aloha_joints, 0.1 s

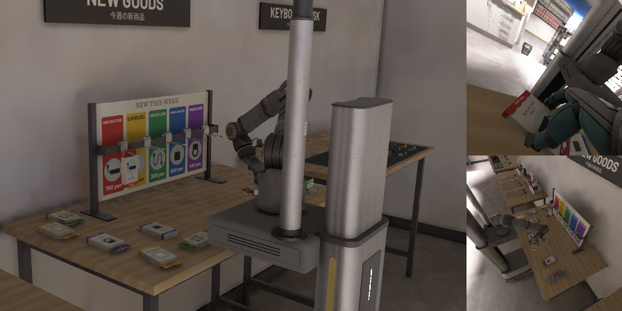R joints 72 54 46 92 -43 95 -158, 293 -269 94, -11 -17 -98, -88 48 2, 52, tips 13 6 105, 17 71 105, 3 71 105. Torso joints 574. Base. Camera -682 1275 622, 57 -79 -22, -81 -59 3
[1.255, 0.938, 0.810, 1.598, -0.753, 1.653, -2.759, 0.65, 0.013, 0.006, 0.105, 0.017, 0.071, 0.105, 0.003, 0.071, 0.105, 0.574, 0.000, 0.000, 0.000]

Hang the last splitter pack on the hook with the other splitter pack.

[1.201, 0.947, 0.779, 1.511, -0.584, 1.733, -2.499, 0.47, 0.013, 0.021, 0.104, 0.017, 0.062, 0.105, 0.003, 0.065, 0.104, 0.574, 0.000, 0.000, 0.000]
